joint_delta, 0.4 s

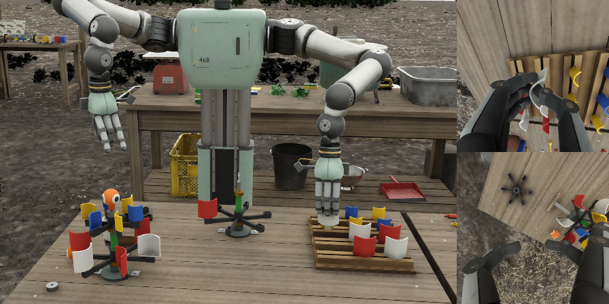R joints 119 42 -125 97 -74 19 105, 553 -289 1132, -1 -1 -100, 81 59 -1, 36, tips 0 -27 129, 23 99 133, 0 26 131, -23 102 129. L joints 74 53 -86 88 -71 -16 110, 594 344 970, 20 1 -98, -96 21 -20, 0, tips 0 8 144, 23 -1 144, 0 -8 147, -23 -3 144. Torso joints 872. Base. Camera 1872 167 1550, -95 -7 -31, -8 100 1

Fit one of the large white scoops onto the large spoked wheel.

R500500500500500499500500t500499500i500503497m500501499r500499501 L560447439520470509175500t500488493i500503499m500513495r500502499 B500500500
